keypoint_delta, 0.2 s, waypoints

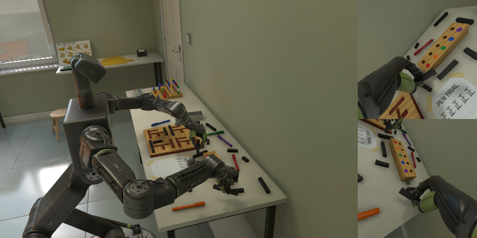R 136 758 945, 8 99 7, 53 -10 84, 10, tips 15 33 124, 23 58 126, 7 57 125, -10 42 56, -22 42 51. L 48 748 1284, 0 100 0, -100 0 7, 10, tips 15 -33 124, 24 -58 126, 7 -58 125, -10 -43 56, -22 -42 51. Base. Camera 832, -3 42 91, 100 7 0

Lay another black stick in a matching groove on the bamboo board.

R501495510507498511502499490t502516494i499492497m499492496r500500500l501498502 L500500500511500500491500501t502483494i498509497m499508496r500500500l501501501 B500500500
